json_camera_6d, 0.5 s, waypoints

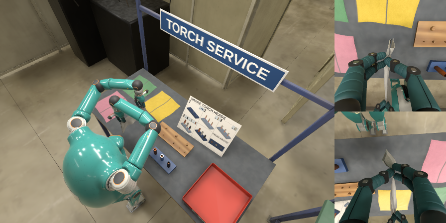R -328 68 1321, -1 57 82, -71 -59 40, 0, tips 0 0 143, 12 12 146, -12 13 144. L -198 -37 1396, 0 58 81, 71 58 -41, 0, tips 0 -5 141, 12 -16 144, -12 -17 145. Base. Camera 2166, 0 -58 -82
{"right": {"position": [-0.328, 0.068, 1.321], "rotation": [-0.709, 0.577, -0.406, -0.706, -0.588, 0.396], "gripper": 0.000, "thumb": [0.000, 0.000, 0.143], "index": [0.012, 0.012, 0.146], "middle": [-0.012, 0.013, 0.144]}, "left": {"position": [-0.198, -0.037, 1.396], "rotation": [0.708, -0.572, 0.413, 0.706, 0.576, -0.413], "gripper": 0.000, "thumb": [0.000, -0.005, 0.141], "index": [0.012, -0.016, 0.144], "middle": [-0.012, -0.017, 0.145]}, "base": [0.000, 0.000, 0.000]}

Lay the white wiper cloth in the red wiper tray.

{"right": {"position": [-0.243, 0.088, 1.233], "rotation": [-0.708, 0.577, -0.407, -0.706, -0.586, 0.398], "gripper": 0.000, "thumb": [0.000, 0.019, 0.130], "index": [0.012, -0.007, 0.137], "middle": [-0.012, 0.002, 0.139]}, "left": {"position": [-0.112, -0.018, 1.309], "rotation": [0.708, -0.573, 0.413, 0.706, 0.576, -0.412], "gripper": 0.000, "thumb": [0.000, -0.021, 0.131], "index": [0.012, -0.003, 0.139], "middle": [-0.012, -0.001, 0.139]}, "base": [0.000, 0.000, 0.000]}
